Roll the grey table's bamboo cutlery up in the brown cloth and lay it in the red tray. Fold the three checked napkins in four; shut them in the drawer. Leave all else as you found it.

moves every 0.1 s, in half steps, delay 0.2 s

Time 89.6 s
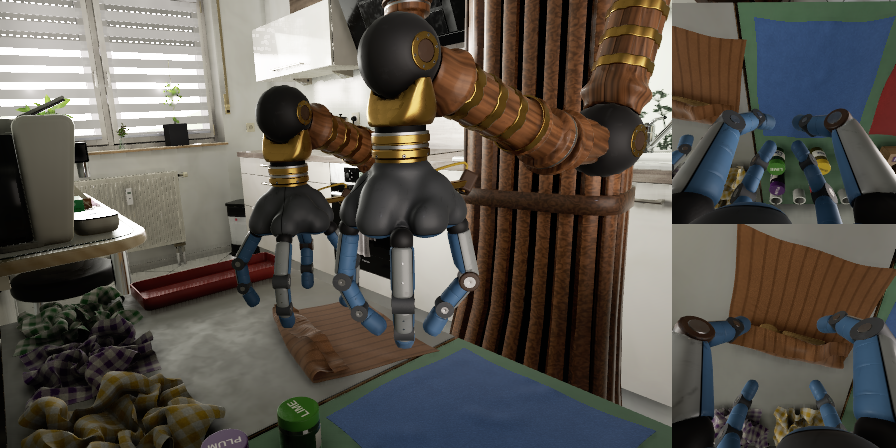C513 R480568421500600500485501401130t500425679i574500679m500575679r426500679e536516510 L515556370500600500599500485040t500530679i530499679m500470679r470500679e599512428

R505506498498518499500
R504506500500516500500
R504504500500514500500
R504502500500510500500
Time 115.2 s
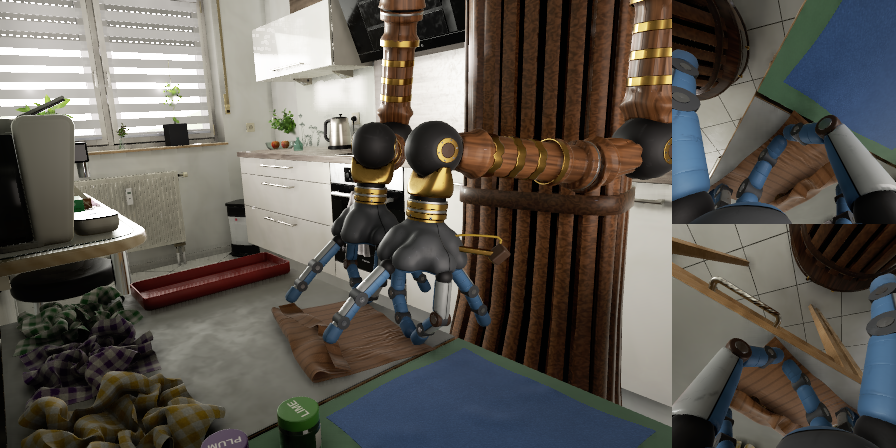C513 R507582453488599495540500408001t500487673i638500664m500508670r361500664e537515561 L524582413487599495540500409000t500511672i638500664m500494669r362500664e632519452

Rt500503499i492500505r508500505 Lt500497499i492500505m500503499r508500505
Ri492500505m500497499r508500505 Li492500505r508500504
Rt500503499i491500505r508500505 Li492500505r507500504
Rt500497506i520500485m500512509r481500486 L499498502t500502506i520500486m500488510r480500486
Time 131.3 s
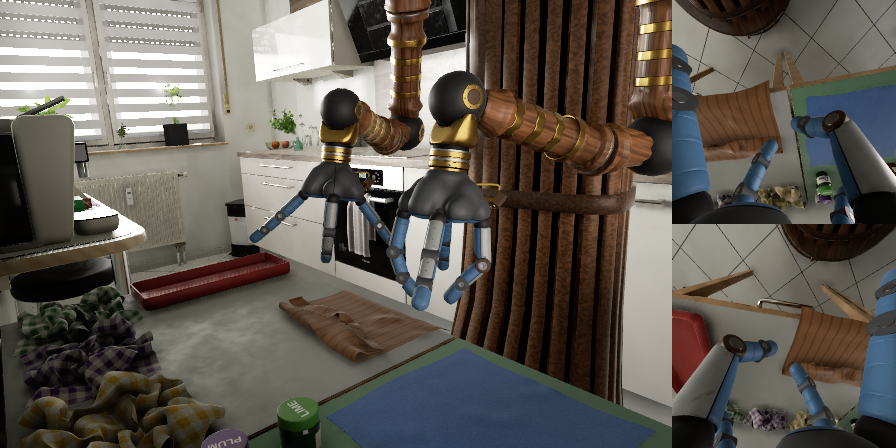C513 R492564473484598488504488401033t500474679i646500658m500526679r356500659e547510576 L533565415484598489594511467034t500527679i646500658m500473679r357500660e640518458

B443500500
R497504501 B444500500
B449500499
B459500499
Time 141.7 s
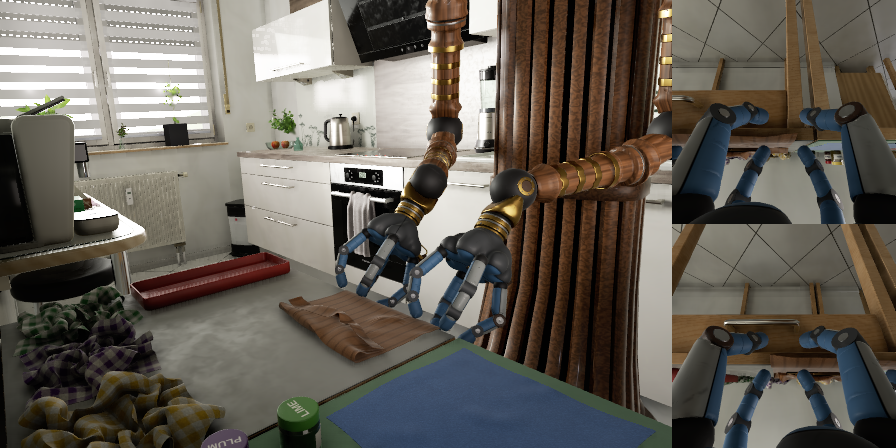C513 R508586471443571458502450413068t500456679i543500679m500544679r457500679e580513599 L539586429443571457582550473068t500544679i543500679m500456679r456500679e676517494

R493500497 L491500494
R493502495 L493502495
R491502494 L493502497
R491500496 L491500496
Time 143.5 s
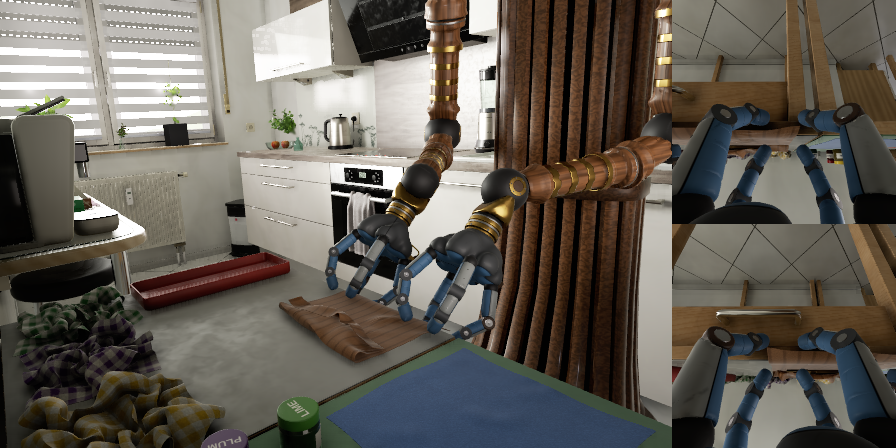C513 R503585467443571458502450413062t500459678i540500678m500540678r460500678e578514595 L534585425443570457582550473062t500541678i541500678m500459678r459500679e671518491

R501496503t500504500 L503494503t500496500i497500500m500503500r504500500
R503496503t500502501i500500502m500499502r500500502 L501494503t500499500i499500500m500501500r502500500
R502494505t500504501i497500501m500497501r502500501 L500494504t500495498i492500497m500508497r509500497
R502494505m500496501r503500501 L500494504t500488495i482500493m500518493r518500492
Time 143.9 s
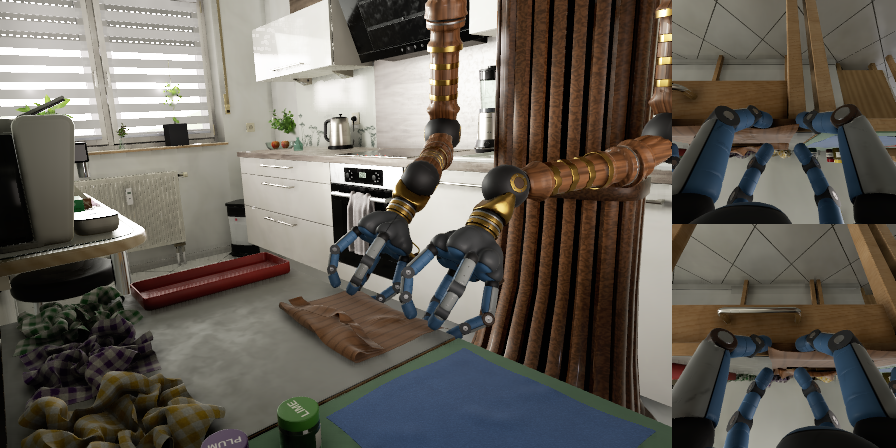C513 R503584467443571458502450413054t500463678i536500678m500536678r463500678e578514595 L534584426443571457582550473051t500536678i535500677m500465677r466500677e672518491

R503496503t500504500i495500500m500496500r504500500 L502494505t500487495i481500492m500519492r519500491
R501496503t500505500i495500500m500495500r505500500 L502494505t500491497
R501494503r505500500 L500494504t500495499i493500498m500507498r507500498
R502494505t500503499i496500499m500495498r504500499 L501494503t500498501i499500502m500501502r501500502
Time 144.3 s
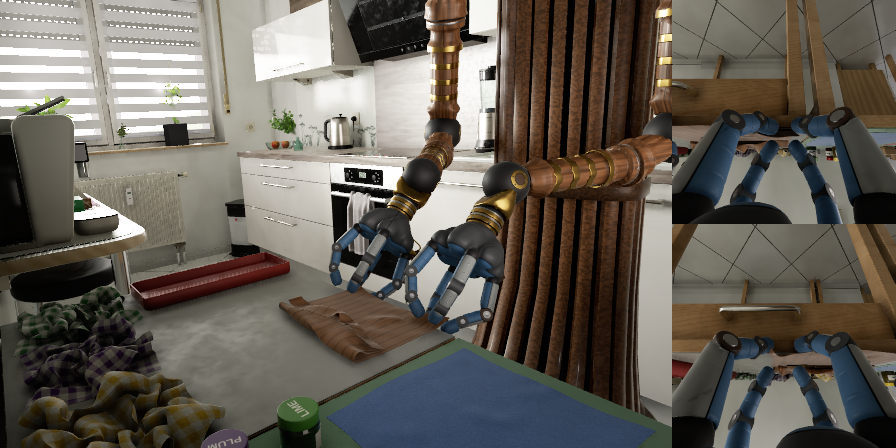C513 R504582468443571458502450413046t500467679i533500679m500533679r465500679e578514596 L535582426443571457582550473027t500525674i521500672m500479672r480500671e673518491

R502496505t500509496i487500495m500486494r513500495 L501494503t500508506i512500509m500488509r487500510
R501496503t500514493i480500490m500479490r520500490 L502494505t500506506i510500509m500490509r489500509
R501494503t500513493i481500490m500481490r519500490 L502496505t500503504i506500506m500494506r493500506
R503494503t500508496i488500494m500488494r512500494 L500496504t500501501i501500501m500499501r499500501
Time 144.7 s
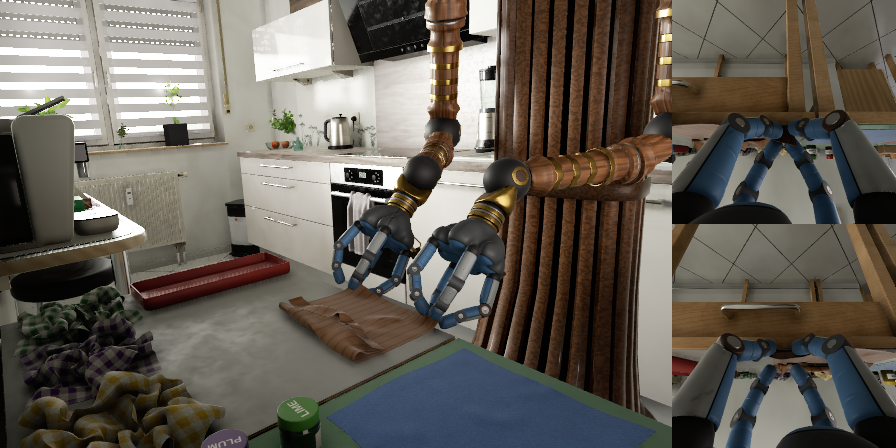C513 R504581468443571458502450413026t500476676i523500676m500522676r476500676e578514597 L535580426443571457582550473028t500526677i522500675m500478676r479500676e673517492

Rt500503499r505500498 Lt500495498i492500497m500508497r508500497
Rt500502500m501495498 L501500503t500498500i499500500m499500500r500499500
Rt500503500 Li501500501m500499501r498500501
hold
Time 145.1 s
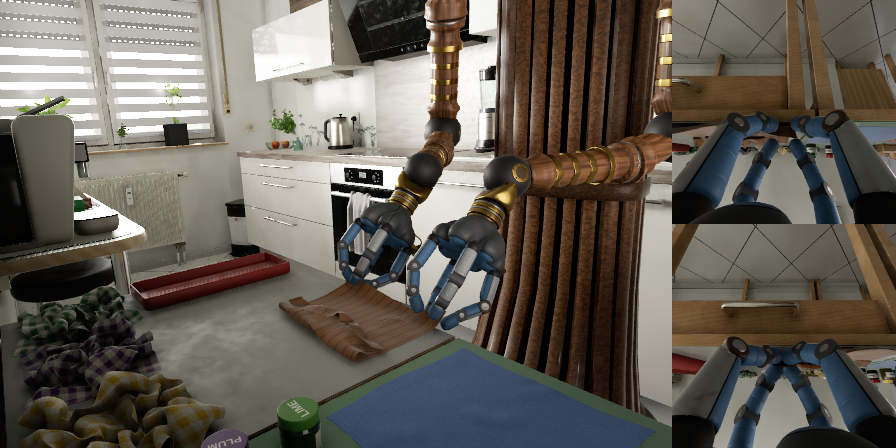C513 R505579468443571458502450413007t500485672i512499671m499511671r487500671e578514597 L535579427443571457582550473027t500525678i522500678m500478678r479500677e674517492

Ri495501498m501495498r504500499
Rt500501500i497501500m501497500r502500500 Lm500499500
Rt500499501i500501501m501500501r499500501
Rt500497502i502501502m501502502r497501503
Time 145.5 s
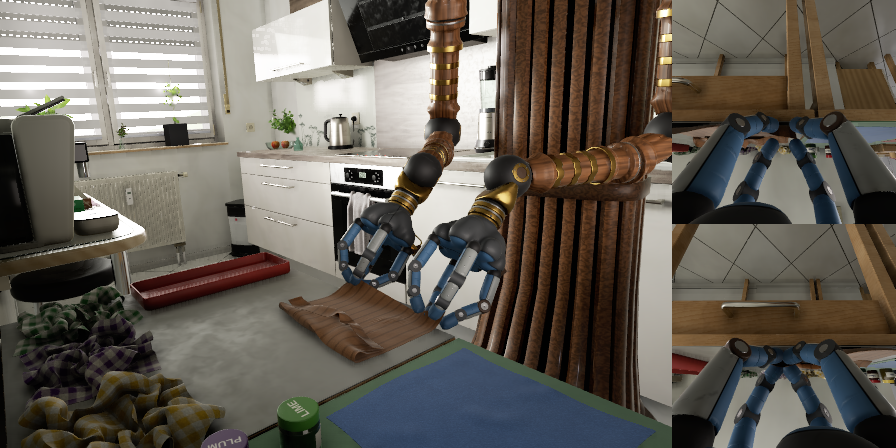C513 R504579468443571458502450413006t500486673i512499672m499511672r487499671e578514597 L535579427443571457582550473029t500525679i524500679m500476679r475500679e674517492

Rt500497502i503501502m501504502r496501503
Rt500496502i505501503m501505503r495501503
Rt500497502i505501503m501505503r495500503
Rt500494503i509501504m500510504r493500504
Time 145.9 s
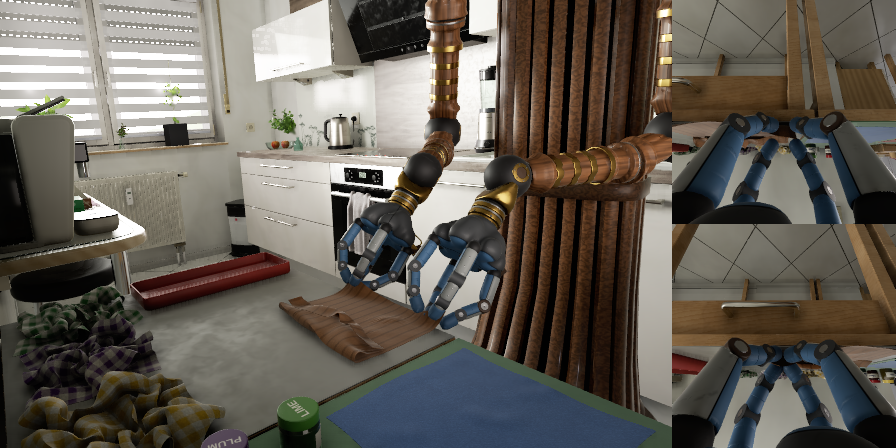C513 R504579468443571458502450413013t500482676i515499675m500515674r483500675e578514597 L535579427443571457582550473030t500525679i524500679m500475679r475500679e674517492

Rt500494502r494500503
Ri505500502
hold
hold
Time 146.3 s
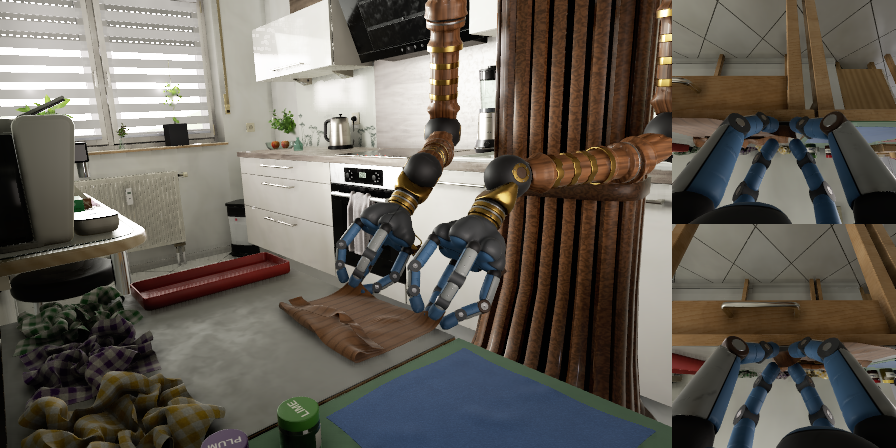C513 R504579468443571458502450413028t500476678i523500678m500523678r477500678e578514597 L535579427443571457582550473030t500525679i524500679m500475679r475500679e674517492

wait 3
Lt500499500i499500500m500501500r501500500
Ri499500500m500499500r501500500 Lt500498499i498500499m500502499r502500499
Rt500504498i494500497m500494497r506500497 Lt500494497i492500496m500508496r508500496
Rt500502500i498500500m500498500r502500500 Lt500498499i497500499m500503499r503500499
Rt500502499i496500498m500497498r503500498 Lt500495498i492500497m500508497r508500497
Rt500505498i492500496m500492496r508500496 Lt500493496i488500494m500511494r511500494
Rt500499500i501500500m500501500r499500500 Lt500491496i487500493m500513493r513500493
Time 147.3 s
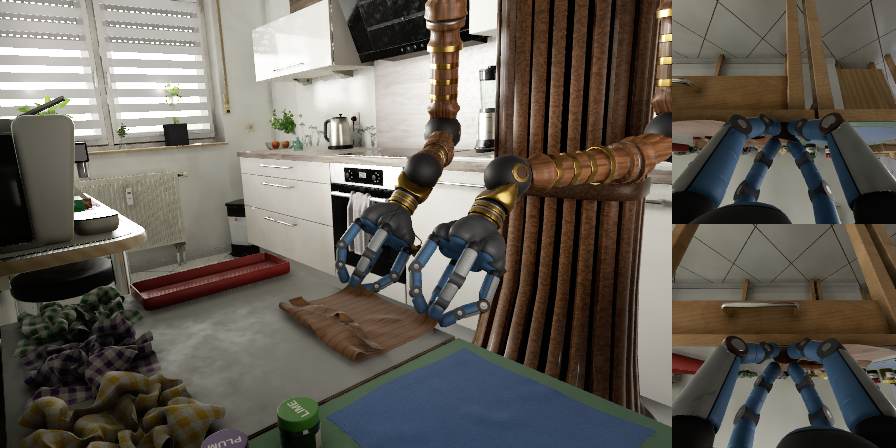C513 R504579468443571458502450413024t500477678i521500678m500521677r479500678e578514597 L535579427443571457582550473021t500521677i519500677m500480677r480500677e674517492

Rt500502499i497500499m500497499r504500499 Lt500504503i505500503m500495503r495500503
Rt500505497i492500496m500492496r508500496 Lt500504502i502499502m501498502r497500502
Rt500509496i487500494m500488494r513500494 Lt500499500i497499499m501503499r503500499
Rr509500495 Lt500503502i506500503m500494503r494500503
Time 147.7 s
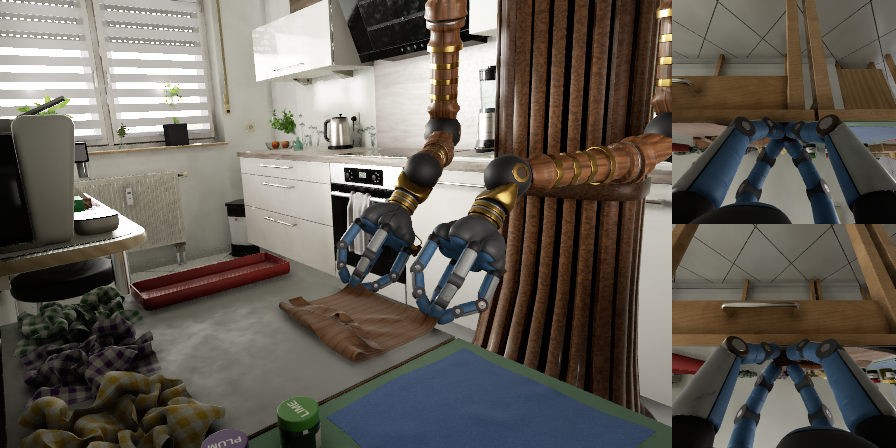C513 R504579468443571458502450413015t500481676i515500675m500516675r485500675e578514597 L535579427443571457582550473015t500519677i515500676m500484676r484500675e674517492

Rt500496505i510501506m501507506r492500506 L499502504t500503502i505500503m500495503r494500503
Rt500494503i505501503m501505503r495500503 Lt500499500i499500500m500501500r500500501
Rt500501500i496501499m501497499r503500499 Lt500499500i500499500m500500501r499500500
Rt500509495i485500492m500487493r513500493 Lt500495498i493500497m500506497r506500497
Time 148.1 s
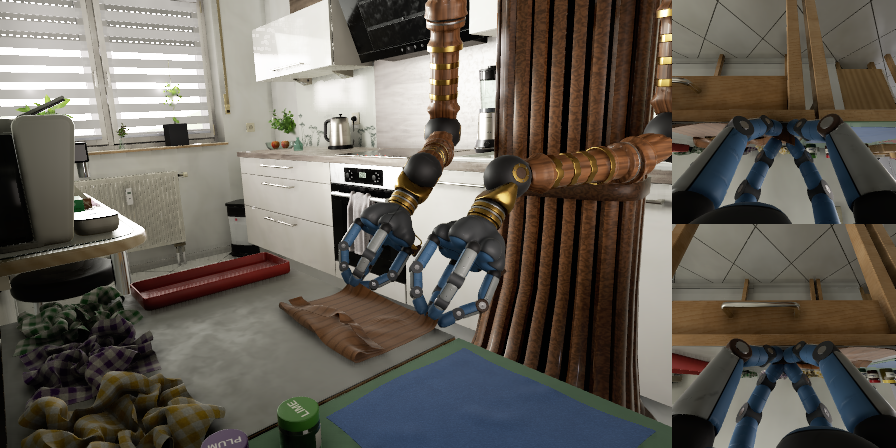C513 R504579468443571458502450413013t500483677i515500676m499515676r485500676e578514597 L535579427443571457582550473019t500520678i518500678m500481677r481500677e674517492

Rt500507497i489500495m500490496r510500496 Lt500501501i504500502m500497502r497500502
R500504504t500498504i507501504m501505505r494500505 L501502503t500499500i498500499m500502499r501500500
Rt500498501i501501501m501502501r498500501 Lt500501502i503500503m500498503r497500503
R499502502t500505498i492501496m501493496r507500496 L499502502t500500501i499500500m500501500r501500500
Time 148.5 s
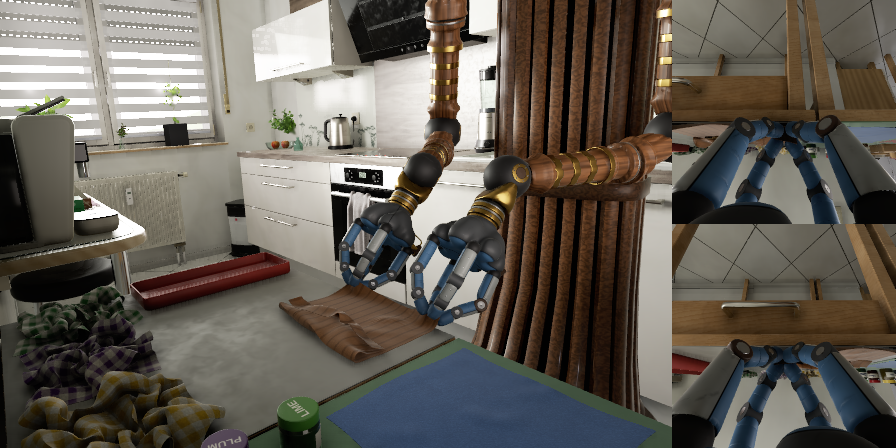C513 R504579468443571458502450413008t500485676i512499675m499512675r488500675e578514597 L535579427443571457582550473014t500517677i515500677m500484677r483500677e674517492

Rt500499501i503500502m500503502r497500502 Lt500495497i493500496m500507496r507500496
Lt500499500i499500500m500501500r501500500
Ri506501503m501505503r495500503 Lt500497498i496500498m500505498r504500498
Ri502500501 Lt500494497i491499495m501510495r508500496
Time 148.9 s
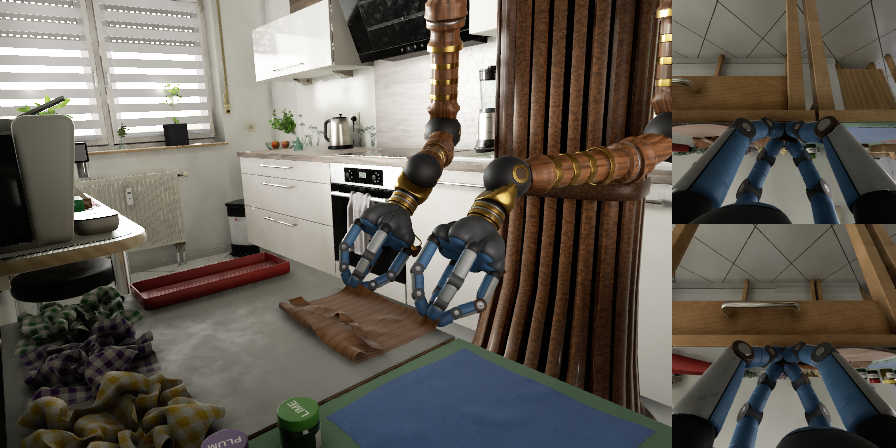C513 R504580468443571458502450413012t500484678i515500678m500516678r485500678e578514597 L535580427443571457582550473009t500515677i513501676m499486676r486500676e674517492

Rm500501500r499500500 Lt500492496i488500493m500512493r511500494
Lt500495498i491499495m501509495r508500496
Rm500499500 Li493499496m501507496r506501497
Lt500497498i494499497m502506497r505501497
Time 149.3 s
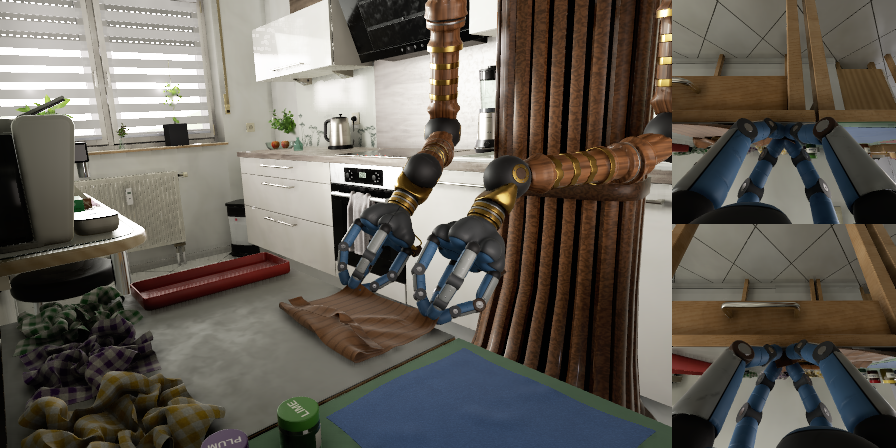C513 R504580468443571458502450413015t500483679i517500679m500517679r483500679e578514597 L535580427443571457582550473004t500513676i512501676m499489676r488499675e674517492

Lt500498499i496499498m502504498r504501498
Rt500502500i498500500m500498500r501500500 Lr503501498
Rt500505500i495500500m500495500r505500500 Lt500494497i490499495m501509495r508501495
Rm500495500 Lt500493496i488499493m501512493r511501494
Rt500505500i495500500m500494500r505500500 Lt500493496
Rt500505500i494500500m500494500r505500500
Rt500506499i494500499m500493499r506499499 Lt500493496
Rt500507499i492501500m500491501r508499499
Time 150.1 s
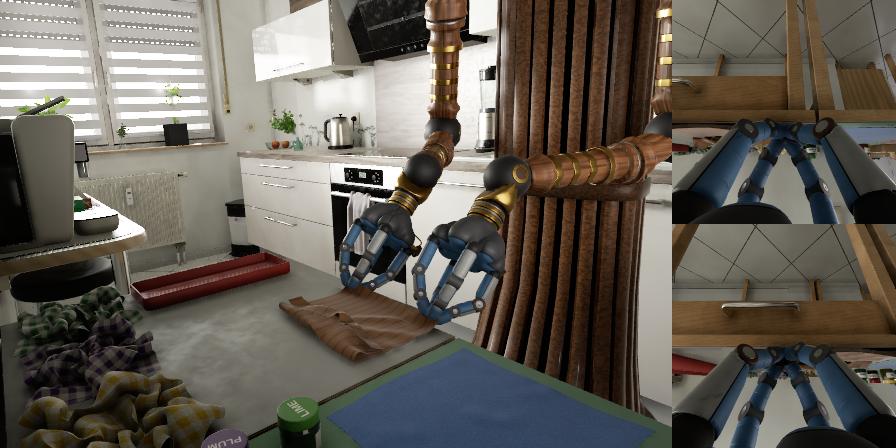C513 R504580468443571458502450413006t500487679i514500679m500513680r486501679e578514597 L535580427443571457582550473004t500512676i511502675m499489676r488500675e674517492

Rt500508498i490501500m501490499r507499499
Rt500510499i489501498m501490497r504499498
Rt500510495i487501494m501485493r512499493
Rt500515491i478501489m502477489r522499490
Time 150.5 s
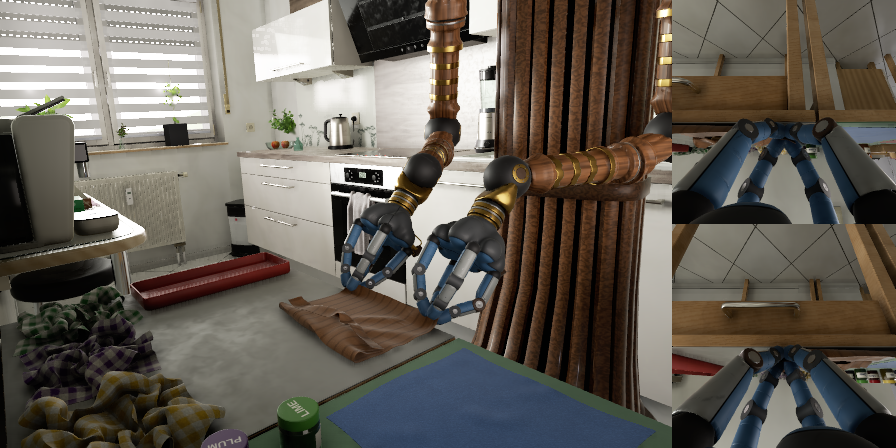C513 R504580468443571458502450413004t500488682i511499683m499512684r487501682e578514597 L535580427443571457582550473004t500512676i511502675m499489676r488500675e674517492

Rt500520487i471501485m502470484r529499486
hold
Rr527500485
hold
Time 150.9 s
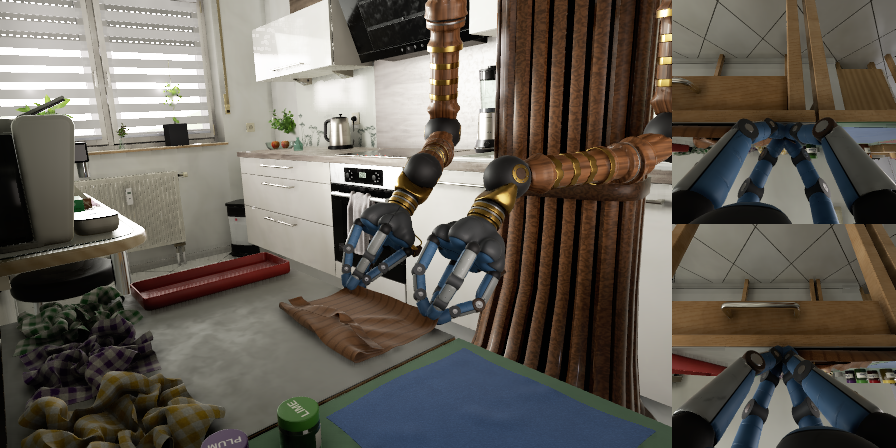C513 R505580468443571458502450413002t500489682i509499683m498510684r488500683e578514597 L535580427443571457582550473004t500512676i511502675m499489676r488500675e674517492

hold
R497498501500500500500 L497498501
R496494499501500498500 L496494500501500498500
R494490498501500496500 L494490500504500495500
R493484495504500495500 L492486499504500495500
R491480494505500493500 L489484496505500493500
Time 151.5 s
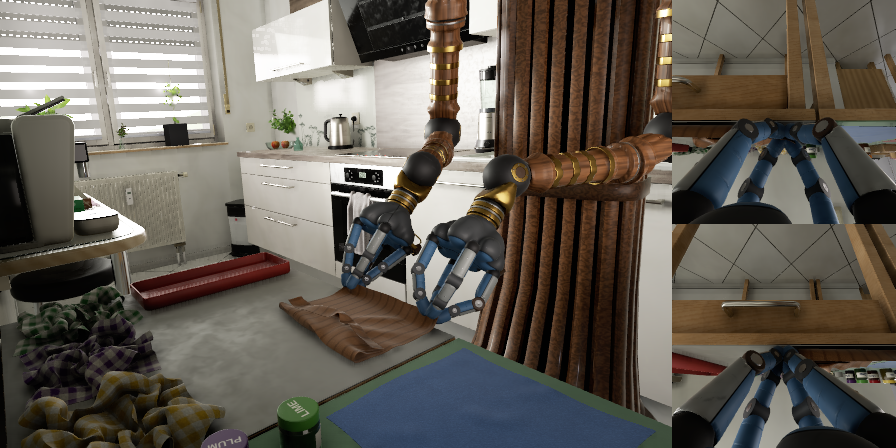C513 R504579468444572458501451413002t500489682i510499684m498510684r488500683e578514596 L534579426444571458583549474003t500512676i511502675m499489676r488500675e672518491

R491480494505500493500 L487484495505500493500
R490480494505500493500 L486482492505500493500
R490478494505500493500 L488482493506500491500
R488480493505500493500 L488482493506500491500
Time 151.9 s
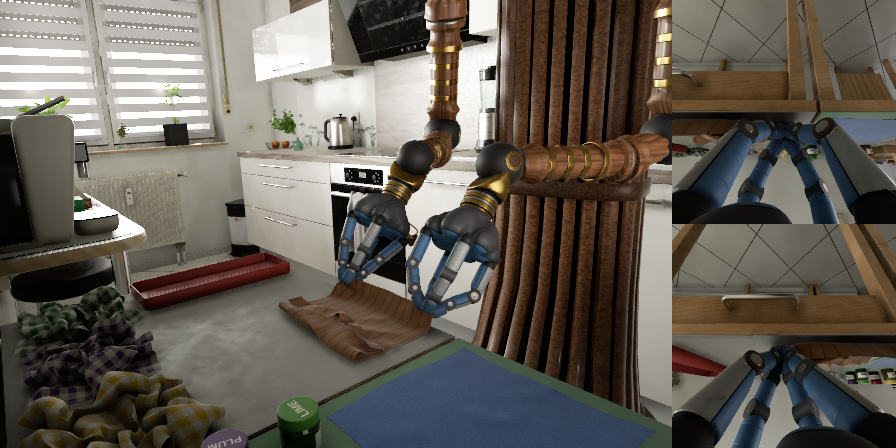C513 R502575466447575461499454411002t500489682i510499684m498510684r488500683e577515593 L532575425447575460585547475003t500512676i511502675m499489676r488500675e669518489

R487480490506500491500 L485482494506500491500
R487480490507500492500 L486480492506500491500
R486482492508500490500 L484480492508500490500
R486482492506502490500 L484482492508500490500
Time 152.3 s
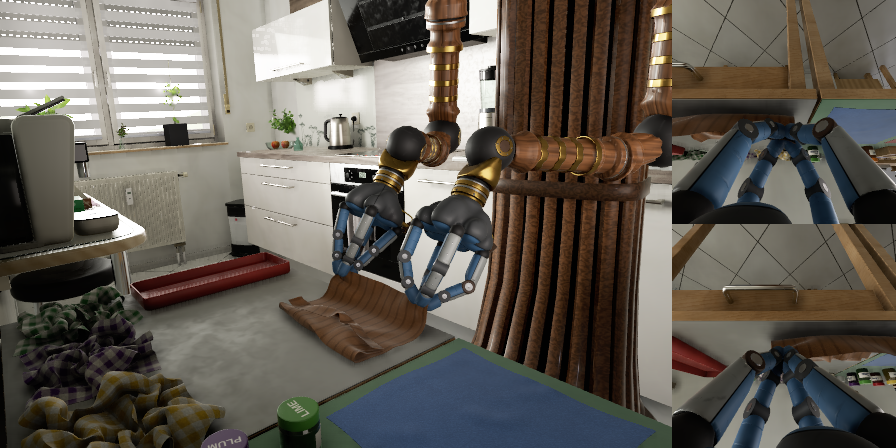C513 R500570464452580464497457410002t500489682i510499684m498510684r488501683e576516588 L530572423452580464588542477003t500512676i511502675m499489676r488500676e663519485

R484482492506500490500 L486482492506500490500
R484484492508500490500 L487482490506500490500
R484484492508500490500 L484482492508500490500
R482486491508500490500 L482486491508500490500
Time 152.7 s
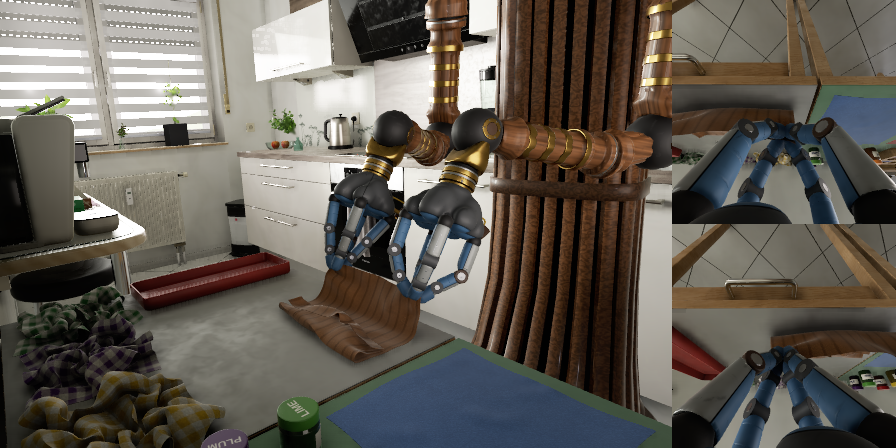C513 R497566462458585468494463407002t500489682i510499684m498510684r488501683e574518579 L527567421458585468591537479003t500512676i510502675m499489676r488500676e655519480

R480488490506500490500r527499484 L482488491506500490500
R481488488506500490500 L483488489507500488500
R483488489508500490500 L481488488509502488500
R481490488508502490500 L481490488508502490500
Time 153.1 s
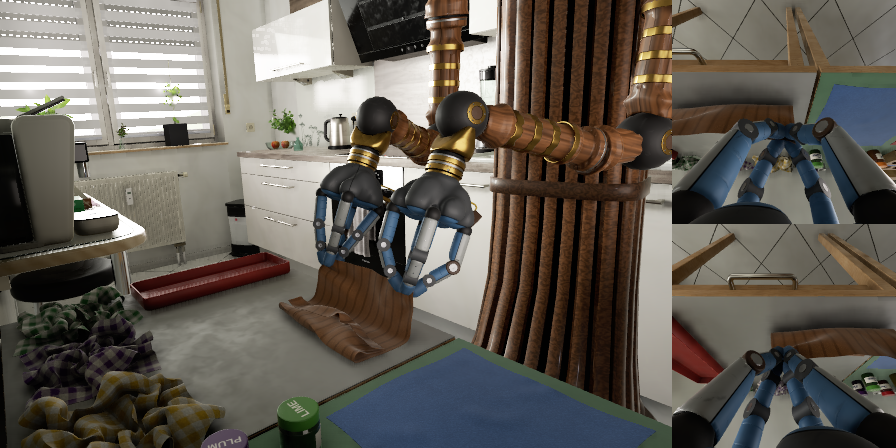C513 R493563459465590473491469405001t500489682i510499684m498510684r488501683e571519568 L523564418464590473593531481003t500512676i510502675m499489676r488500676e646517474

R479492487508502490500 L481492488509500488500
R479492487509500488500 L481492488509500488500
R479492487509500488500 L479492487506500490500
R479494487508500490500 L479494487506500490500
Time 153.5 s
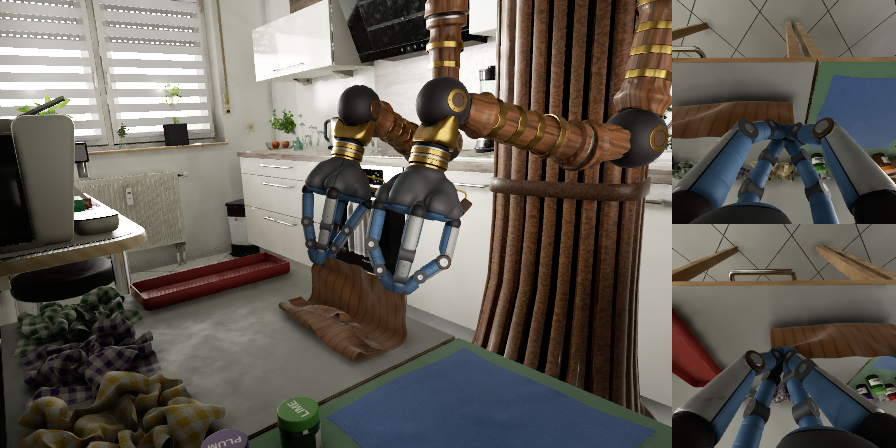C513 R489560456472594479489475404001t500490682i510499684m498510684r488501683e568518556 L519562415472594480595525483003t500512676i510502675m499489676r488500676e635515467

R479496487508500490500 L479494487509500488500
R479498487508500490500 L479496487509500488500
R480500486506500490500 L479500487506500490500
R479502487506500490500 L481502488506500491500
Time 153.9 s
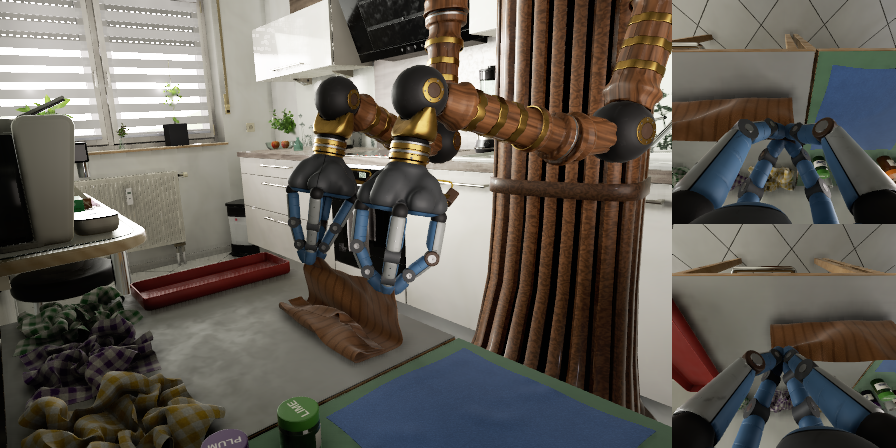C513 R485559453480597485487483402001t500490682i510499684m498510684r488501683e563516544 L515561412480597485597517484003t500512676i510502675m499489676r488500676e625511461

R478504489508500490500 L481502488507500492500
R481506488508500490500 L481504488508500490500
R481506488506500490500 L481504488506500490500
R479506487506500491500 L481506488506500490500
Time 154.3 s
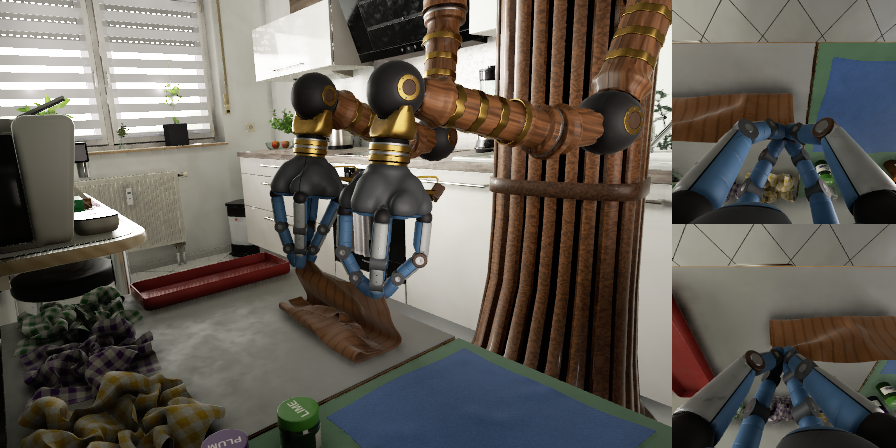C513 R480559449489599492486490401001t500490682i510499684m498510684r488501683e557512531 L510561408488599492598510485003t500512676i510502675m499489676r488500676e614505454

R479508487507500492500 L481508488507500492500
R483510489507500492500 L483508489506500491500
R487508490505500493500 L486508492505500493500
R489506496504500495500 L489506496504500495500
